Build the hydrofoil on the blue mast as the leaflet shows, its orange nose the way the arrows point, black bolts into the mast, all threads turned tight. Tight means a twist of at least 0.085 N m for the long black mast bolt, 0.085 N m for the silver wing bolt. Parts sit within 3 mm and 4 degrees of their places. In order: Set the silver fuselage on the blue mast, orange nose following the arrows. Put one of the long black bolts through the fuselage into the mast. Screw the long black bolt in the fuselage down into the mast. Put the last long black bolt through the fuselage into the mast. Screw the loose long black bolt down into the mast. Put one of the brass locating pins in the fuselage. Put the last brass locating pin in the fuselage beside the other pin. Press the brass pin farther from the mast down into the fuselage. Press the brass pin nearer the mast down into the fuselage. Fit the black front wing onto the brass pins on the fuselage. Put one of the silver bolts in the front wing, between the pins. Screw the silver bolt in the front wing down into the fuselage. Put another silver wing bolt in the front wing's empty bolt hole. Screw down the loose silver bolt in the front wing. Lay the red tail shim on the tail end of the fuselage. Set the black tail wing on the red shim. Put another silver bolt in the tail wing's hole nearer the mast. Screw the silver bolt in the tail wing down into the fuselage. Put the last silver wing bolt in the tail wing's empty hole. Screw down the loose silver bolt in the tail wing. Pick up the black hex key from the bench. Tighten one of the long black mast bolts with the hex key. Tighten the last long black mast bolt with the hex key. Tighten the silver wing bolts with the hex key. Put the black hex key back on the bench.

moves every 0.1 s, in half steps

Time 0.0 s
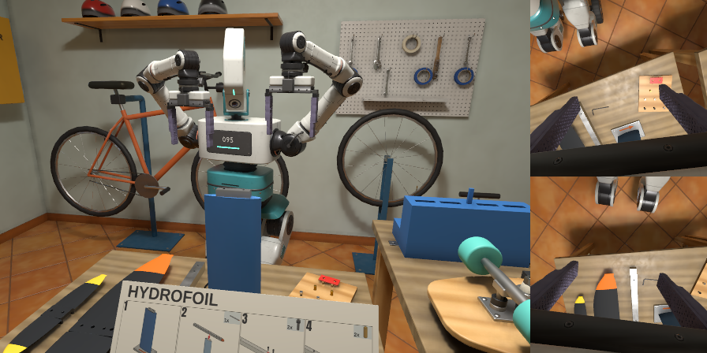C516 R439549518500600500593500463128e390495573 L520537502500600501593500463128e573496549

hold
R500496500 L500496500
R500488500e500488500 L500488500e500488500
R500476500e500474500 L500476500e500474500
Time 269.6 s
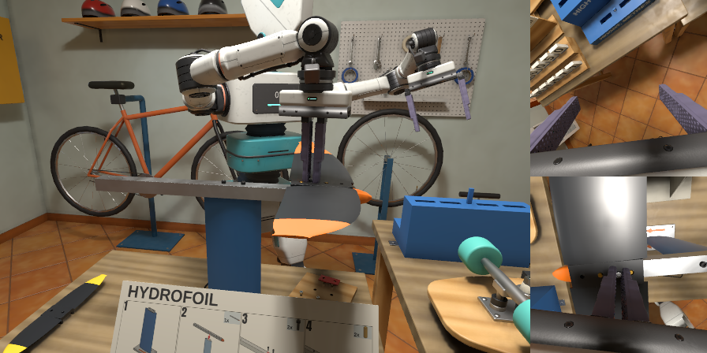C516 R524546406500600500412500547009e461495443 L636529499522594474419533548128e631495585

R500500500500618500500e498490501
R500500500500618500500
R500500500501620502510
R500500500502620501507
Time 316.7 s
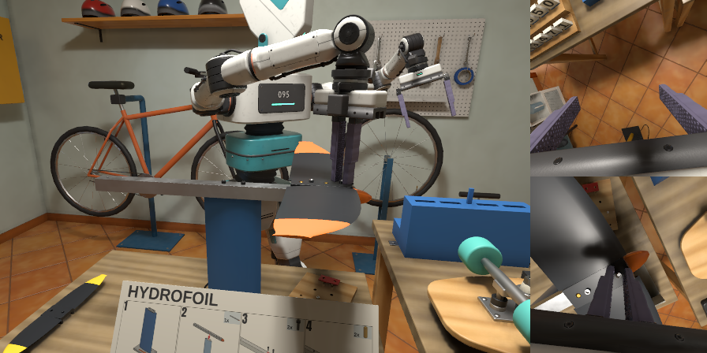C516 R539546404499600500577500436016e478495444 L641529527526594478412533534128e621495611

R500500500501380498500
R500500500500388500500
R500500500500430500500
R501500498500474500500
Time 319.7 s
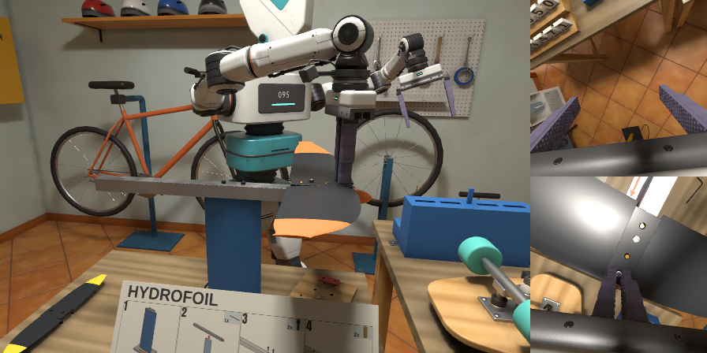C516 R539546404500600500496500600009e477493444 L641529527526594478412533534128e622496611

R499500502500572500500
hold
R499500502502504501500
hold
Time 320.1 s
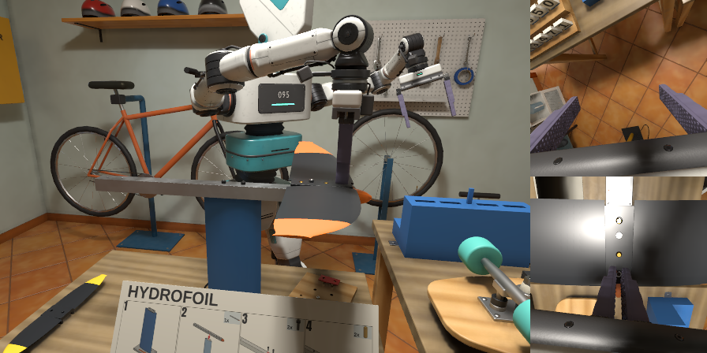C516 R539546404500600500528500596008e477493444 L641529527526594478412533534128e622496611

hold
R499500502500500500510
hold
hold
hold
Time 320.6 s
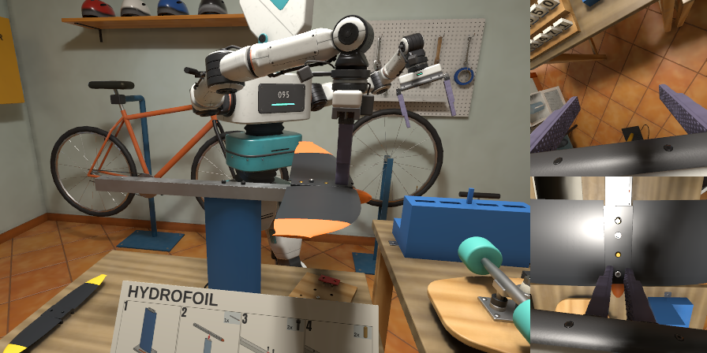C516 R539546404500600500528500596018e477493444 L641529527526594478412533534128e622496611

R500498500 L496504499500500500460
R500488500 L478520488499504502460
R500474500500498500500 L455542477498506506460
R493456502498494499500 L433562465496508507500
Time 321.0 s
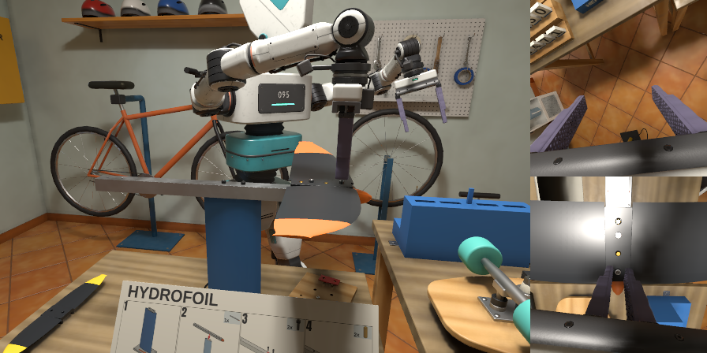C516 R539542404500600500527500596018e478491445 L634535524523594476412531537094e622496611

R484446504496490499500 L422572460495510509471
R462458508491476495500 L425566463495512509500
R444478514487462494500 L436556468496510507500
R431490516485454494500 L440550471496508505500
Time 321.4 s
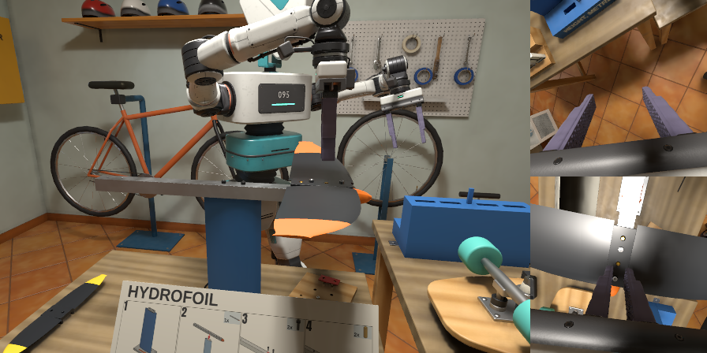C516 R530534406504600492506507600018e465487442 L619549516517595472414528542076e623499608

R419492517482442497500 L431560466496510507500e506502477
R404494517479430500500 L420572461493514509500e508504473
R397490511479422507500 L412576459492516508500
R397484504480418511500 L409576460492516508500
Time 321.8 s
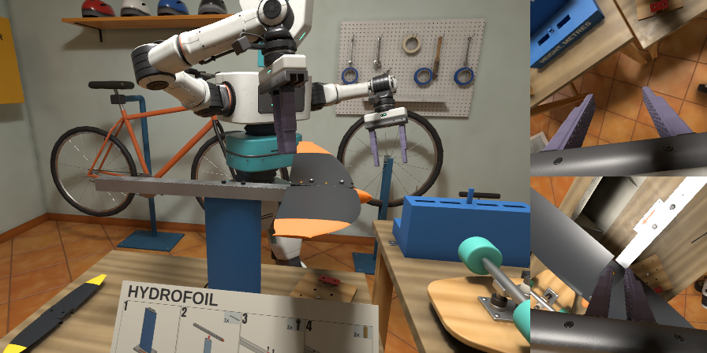C516 R509532409510597480455522586018e437490442 L601564508508594466417525550076e625500601

R399482503481418515500 L409578460492514508500
R401484504479420515500 L409578460492514508500
R411490506481430515500 L409576460492514508500e505524431
R426492506484444514500e428518534 L412576459492514506500
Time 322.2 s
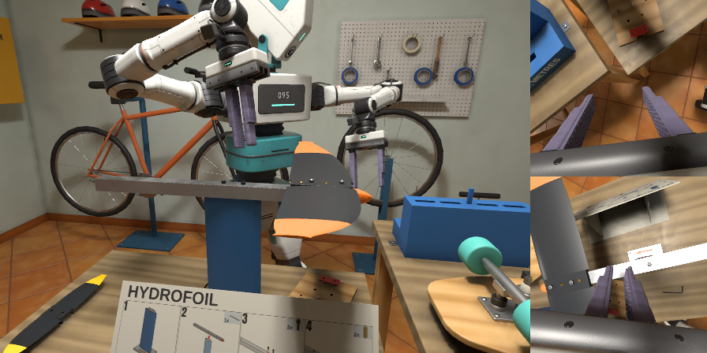C516 R489529410513595471415526545018e416496448 L582581499500592461421524557076e627505587

R451494503489462509500 L417580456492512508500
R475496501494478507500 L419582455491508510500
R489500501497490503500 L424584452491504510500
L430584445493502510500
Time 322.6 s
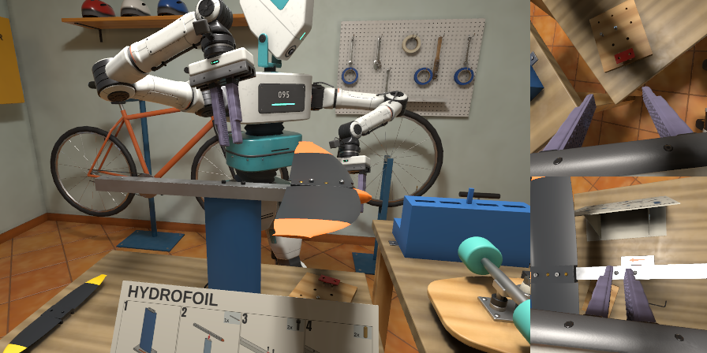C516 R483528410514594469408524531018e409497452 L564599489491589456423522560076e625516569

L436586439494498513500
L445586435496494515500
L457584432499490518500e461562446
L470580429503486519500
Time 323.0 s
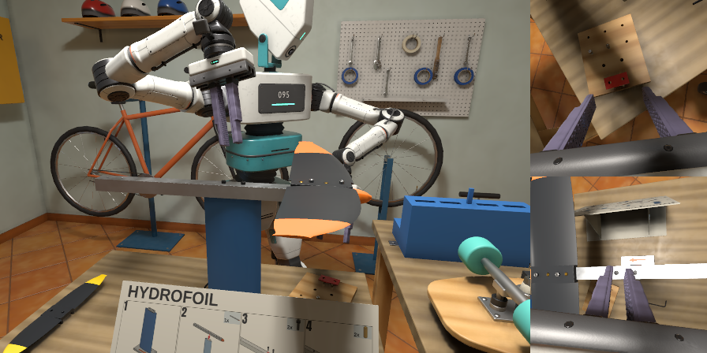C516 R484528410514594469408524531018e409497452 L552618475482587455418512555076e617531555

L483566433505486520500
L495548445505488518500
L503528461503490511500
L505516476503494505500
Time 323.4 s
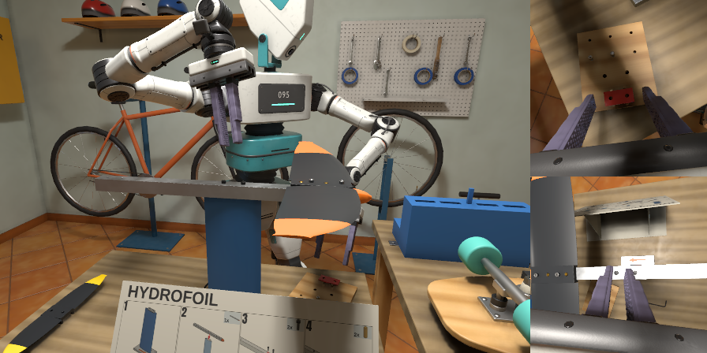C516 R484528410514594469408524531018e409497452 L550627465476587456413501549076e610538548

L503506488501496502500
hold
hold
hold
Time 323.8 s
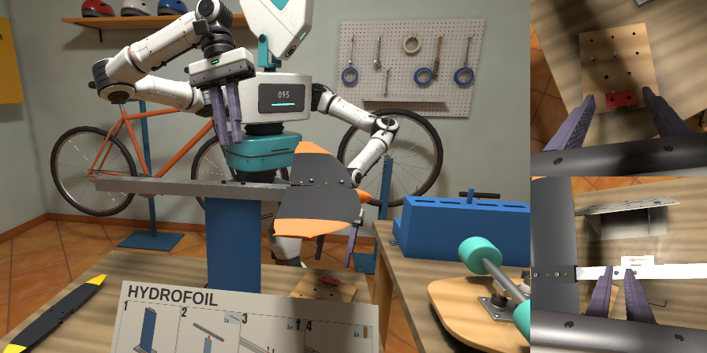C516 R484528410514594469408524531018e409497452 L550627464476587456412500548076e610539547

L497514495
L493526490
L491538487
L495542488
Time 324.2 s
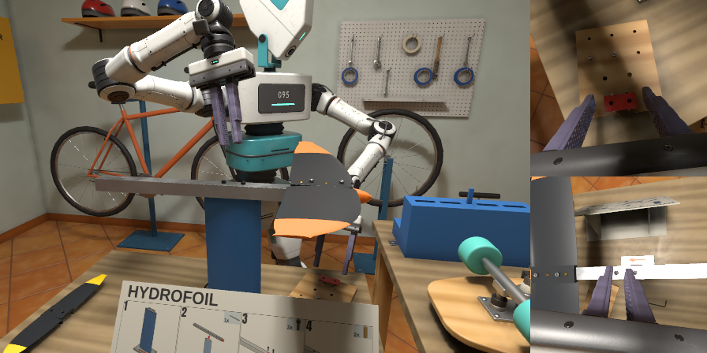C516 R484528410514594469408524531018e409497452 L549634462476587456412500548076e607542545

L497538495
L499528496
L501520498
L500510500
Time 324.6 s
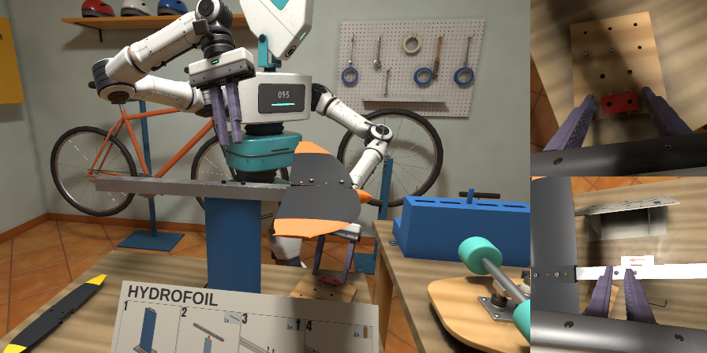C516 R484528410514594469408524531018e409497452 L548639461476587456412500548076e604546544

L502504501
L500502500
L500500500500500500481
hold
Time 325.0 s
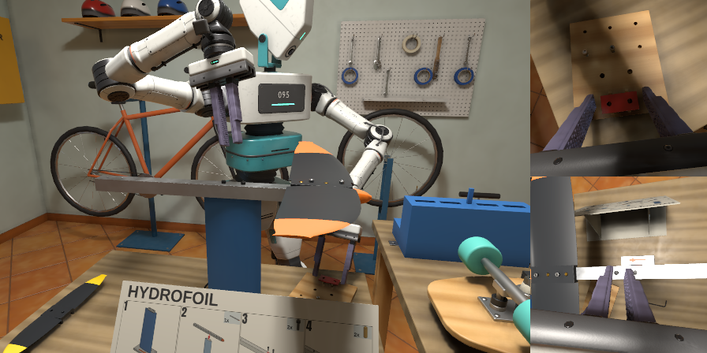C516 R484528410514594469408524531018e409497452 L548640461476587456412500548073e604546545

L500500500
hold
hold
hold
L500488500e505488497
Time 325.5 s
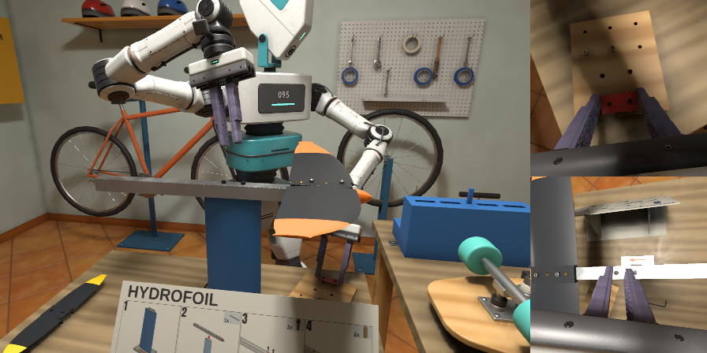C516 R484528410514594469408524531018e409497452 L548640461476587456412500548060e604546545

L500474500e509480496
L500462500
L500452500
L506436502501496502500
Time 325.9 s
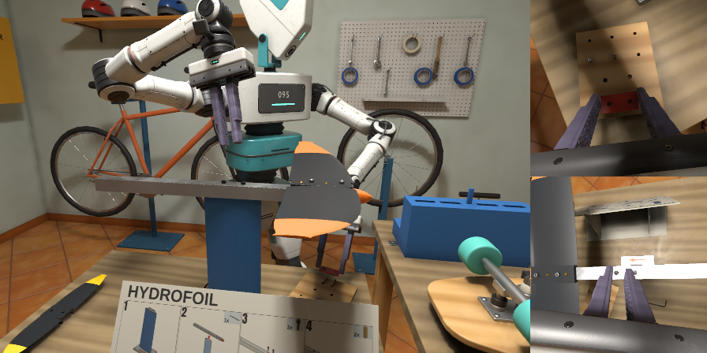C516 R484528410514594469408524531018e409497452 L548630461476587456412500548060e606541545

L512422501505490505500
L530408504509474513500
L548396507515456519500e538446527
L560396508519444522500e536442529
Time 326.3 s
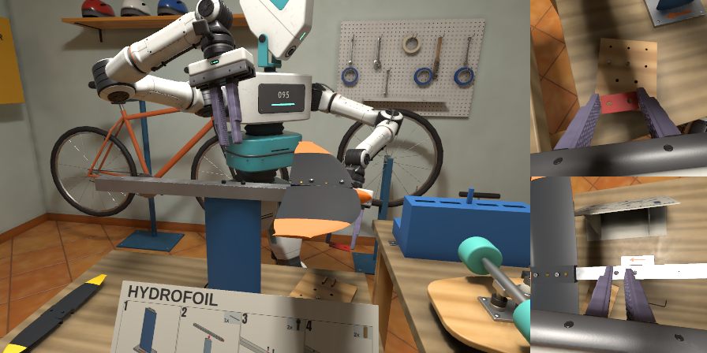C516 R484529410514594469408524531018e409497452 L556609462477588457404487524060e614532549

L565398506521438522500
L567398504520438518500
L564396501520440510500
L559394496518444501500
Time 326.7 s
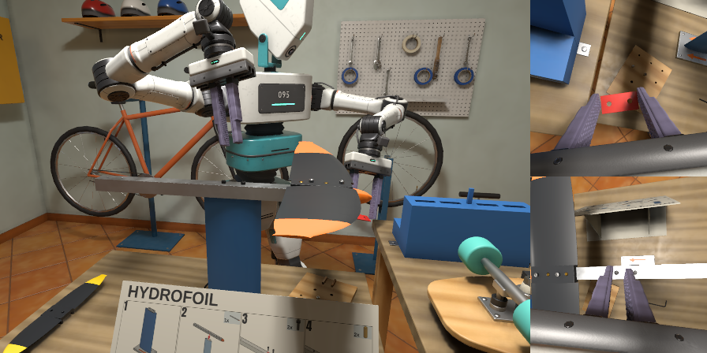C516 R484528410514594469408524531018e409497452 L571587463487592462406476476060e619520553

L555390490515448492500e492424471
L551388487513450483500e480418461
L551386487510452478500e471420456
L554388486506450477500e464420459
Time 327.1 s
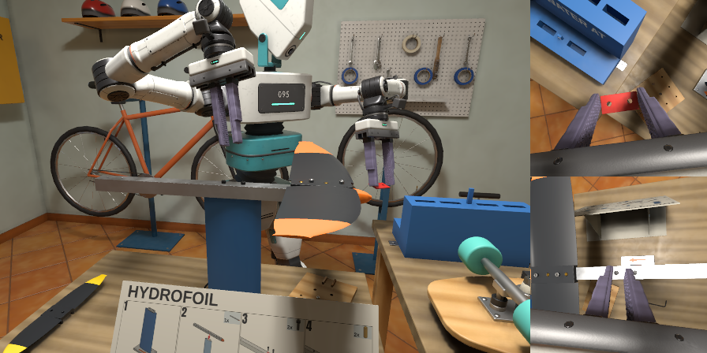C516 R484528410514594469408524531018e409497452 L582562461511595469419491442060e615504546

L560390486502446478500
L564396487498444479500
L563402489493446479500
L557420491493456481500
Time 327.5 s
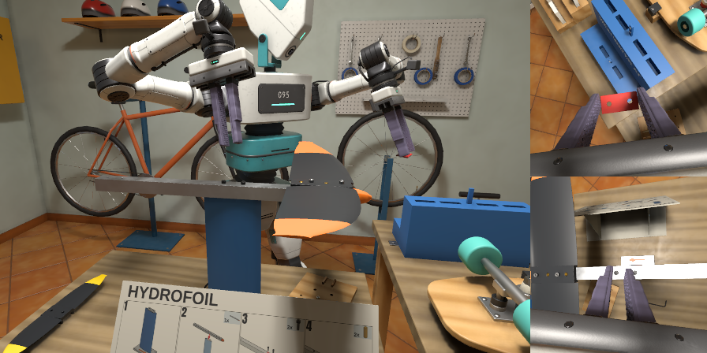C516 R484528410514594469408524531018e409497452 L595540458536590477448499414060e607489540

L544438492494468484500
L529460494495480488500
L518478497496488493500
hold
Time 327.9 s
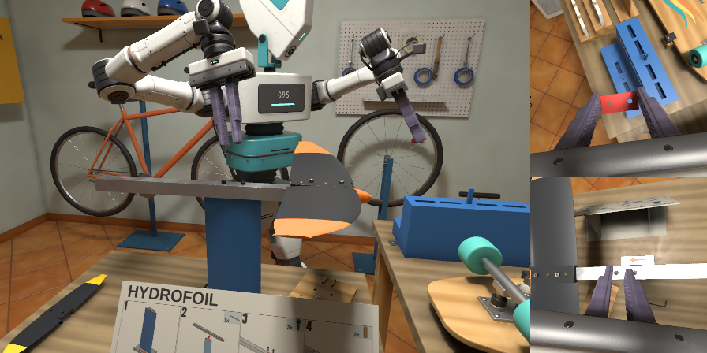C516 R484528410514594469408524531018e409497452 L601533457546587480461500408060e603484538

L502498499
hold
L500500500
hold
B500500496
B500500489
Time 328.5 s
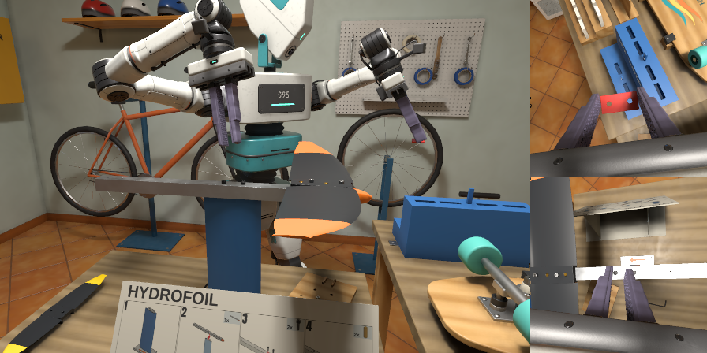C516 R482528410514594469408524532018e409497452 L600532456546587480460500408060e602484537

B500500481
B501500473
R498500499 L498500499 B501500465
L499500498 B501500458
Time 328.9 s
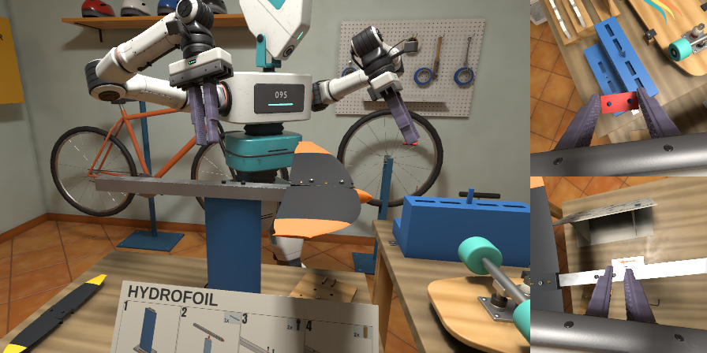C516 R469528412511594468412524540018e401497459 L591533447544587476452500412060e600484529

B501500452
R498500501 L498500499 B501500445
B501500439
R498500499 L498500499 B501500434
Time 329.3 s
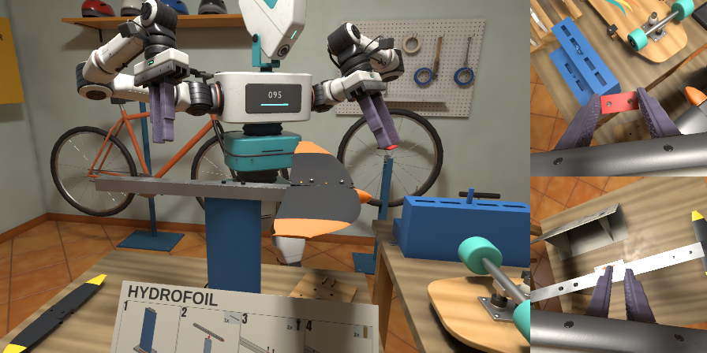C516 R444528418506594466420524554018e385498476 L570533431539587469438500422060e594484511

B501500430
B502500426
B502500423
B502500420
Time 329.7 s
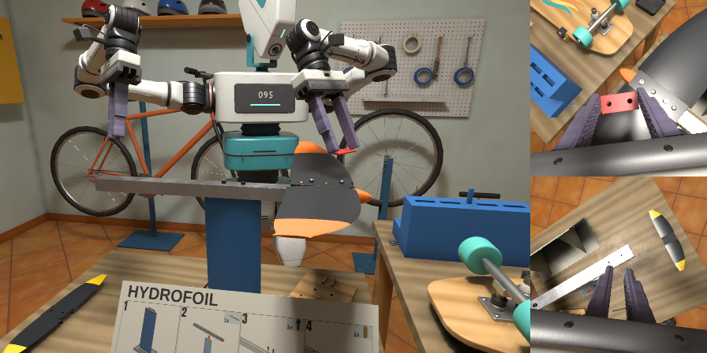C516 R413528432498594466434524571018e369498501 L538533416531587461422500438060e580484489

R499500502 B501500418
B501500417
B502500417
B502500418
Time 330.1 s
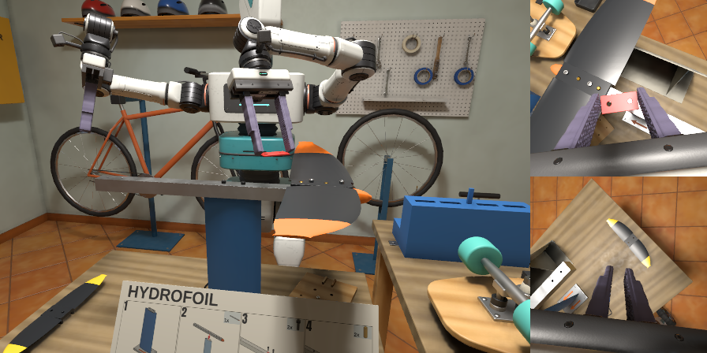C516 R383528456489594467454525585018e359498533 L501533409520587454408500460060e560484469

B502499419
B502499421
B501500424
B501500428
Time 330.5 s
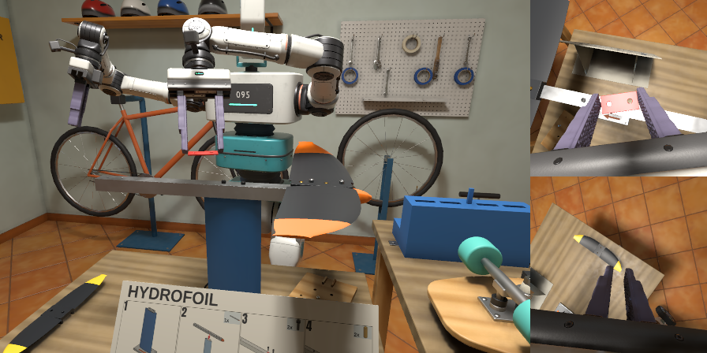C516 R362529484482594471476524594018e356498566 L465533411509587451402500482060e536484456

B501500432
B502500437
B501500443
R501500498 B501500449
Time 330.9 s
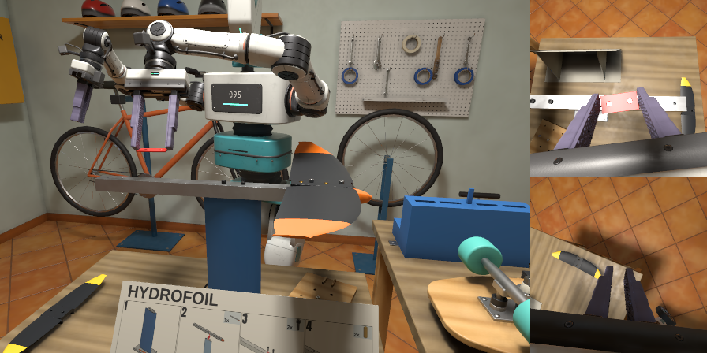C516 R350528510477594475493524597018e360498592 L438533419500587450400500501060e515484449

B501500455
B501500462
L501500498 B501500469
R501500498 L502500499 B500500477
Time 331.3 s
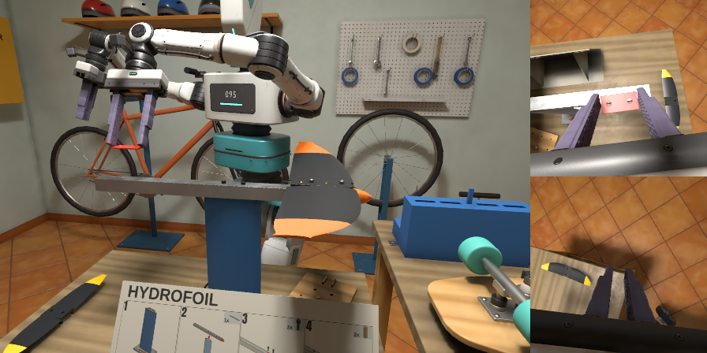C516 R345528525474594477504524597018e365498607 L423533425494587450401500512060e502484447

B500500485
L502500499 B500500493
R501500498
hold
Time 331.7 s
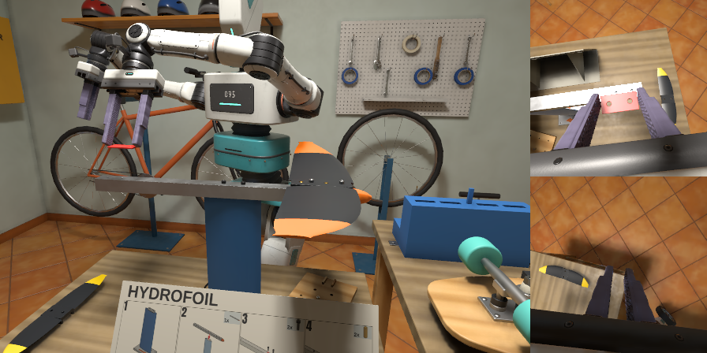C516 R345528528474594478506524597018e366498610 L421533426493587451401500514060e499484446

hold
hold
L500516500
L501532498
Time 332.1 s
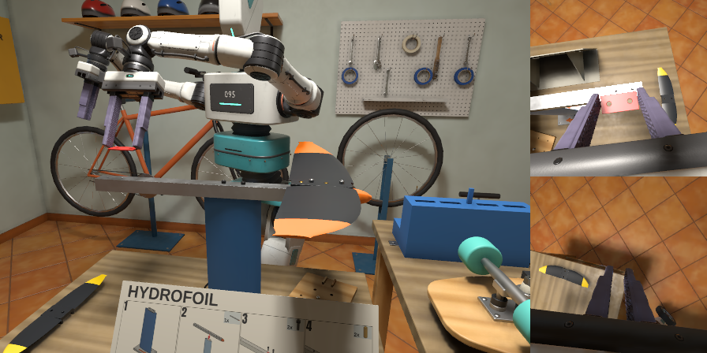C516 R345528528474594478506524597018e366497610 L421535426493587451401500514060e499485446

L499542498
L498540499
L498530499
L500518500500502500500
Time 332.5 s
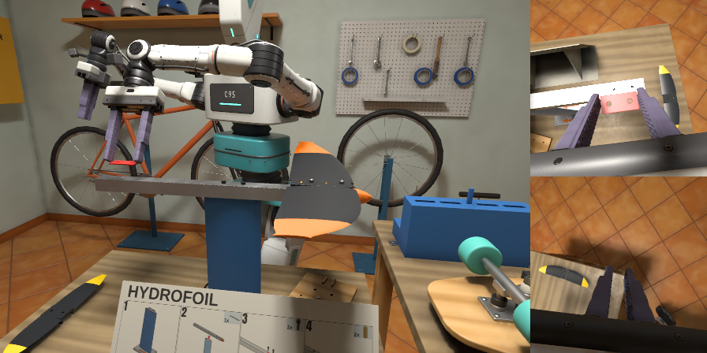C516 R345528528474594478506524597018e366497610 L421542426493587451401500514060e499488445

hold
hold
hold
L492504483
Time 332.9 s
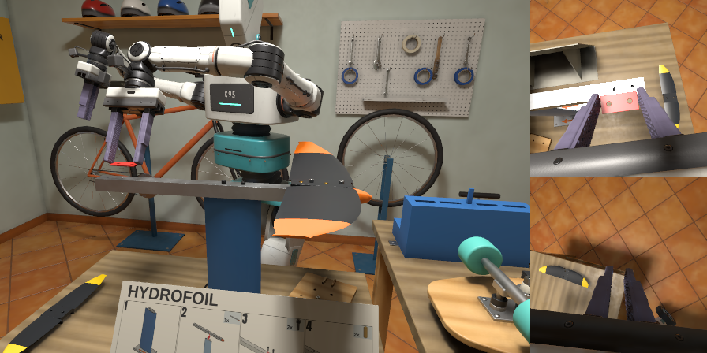C516 R345528528474594478506524597018e366497610 L421543426492587451401500515060e500489444

L484508469498500499500
L484516469
L488518476
L494516486
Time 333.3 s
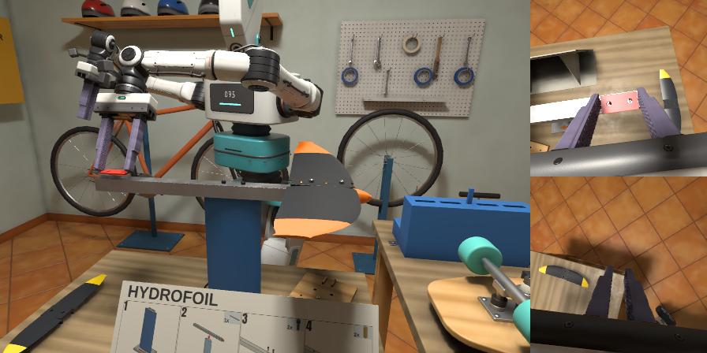C516 R345528528474594478506524597018e366497610 L418546420493586450401500514060e497491445

L497510495
hold
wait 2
L500502500
L500506500
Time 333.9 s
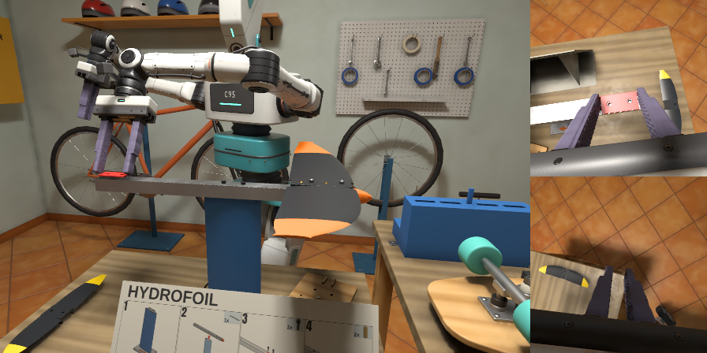C516 R345528528474594478506524597018e366497610 L417547419493586450401500515060e497492445

L502510501
L502510501
L500508500
hold
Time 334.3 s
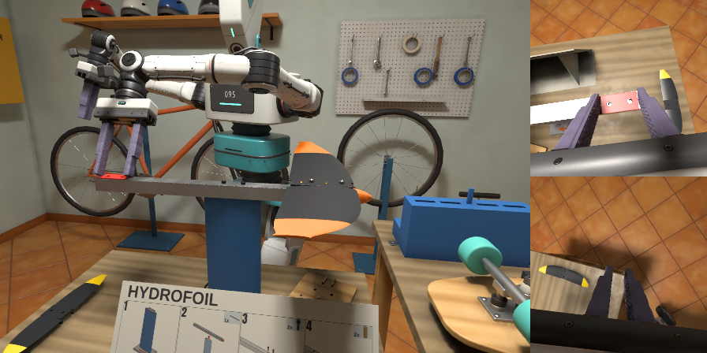C516 R345528528474594478506524597018e366497610 L418548419493586450401500515060e497492444

hold
L500500500
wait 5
L500500500500500500512
hold
hold
hold
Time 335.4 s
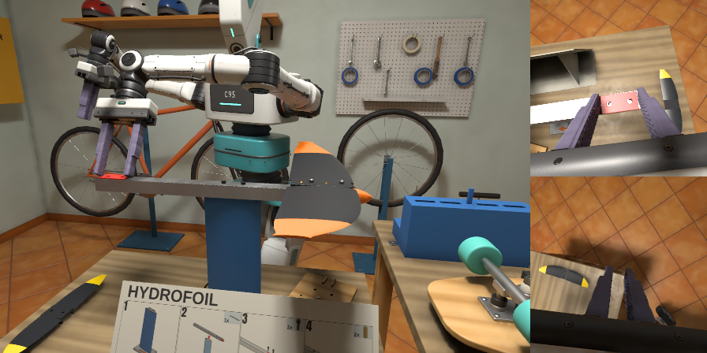C516 R345528528474594478506524597018e366497610 L418548419493586450401500515069e497492444

hold
hold
L500496500
L500484500
L502468501
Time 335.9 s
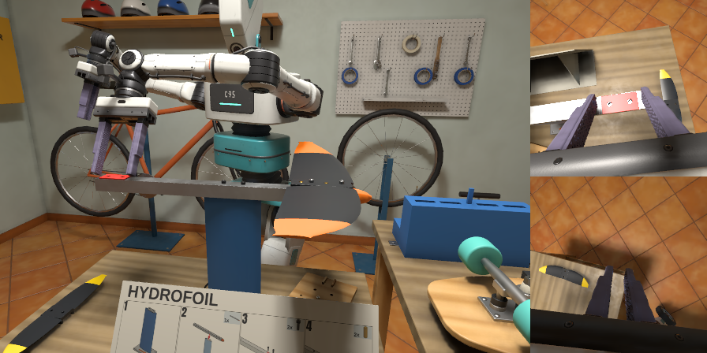C516 R345528528474594478506524597018e366497610 L418547419493586450401500515072e497492445

L504454499499498502500
L524448496501496502500
L561452490505492505500
L592466484507488510500
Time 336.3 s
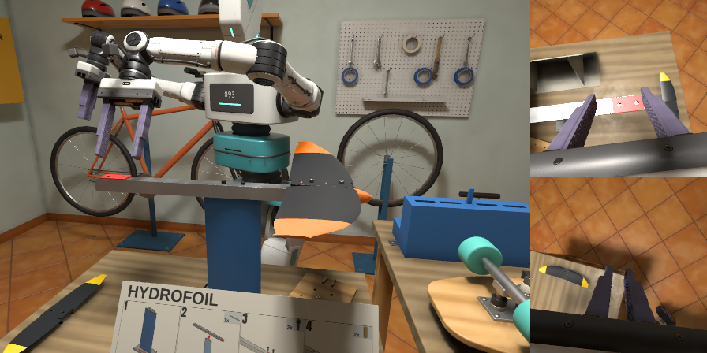C516 R345529528474594478506524597018e366497610 L424537419492587451401498512072e504487443

L611484481511486511500
L617494483511484511500
L617494483511484511500
L617492483512484510500
